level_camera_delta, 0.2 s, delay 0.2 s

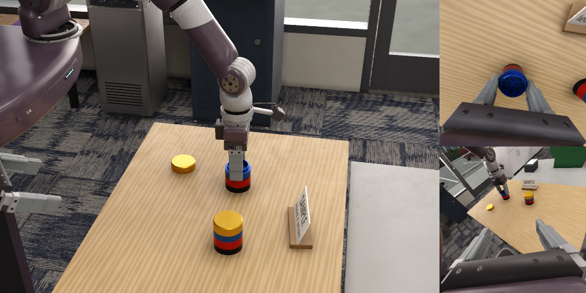R -309 585 796, 71 50 49, 51 12 -85, 94. L 27 754 1084, 1 100 0, -11 0 -99, 57. Base. Camera 807, -1 54 84, 100 2 0

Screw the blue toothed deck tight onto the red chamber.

R501500500500500500500 L500503500500507500515 B500500500
